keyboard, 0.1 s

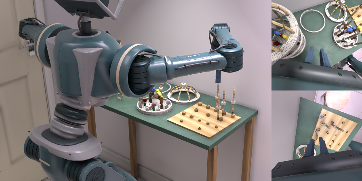R 323 709 1654, 0 100 0, -22 0 -98, 18. L -103 754 1849, 54 84 9, 16 0 -99, 21. Base. Camera 864, -2 41 91, 100 4 0

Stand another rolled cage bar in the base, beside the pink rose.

R> f3
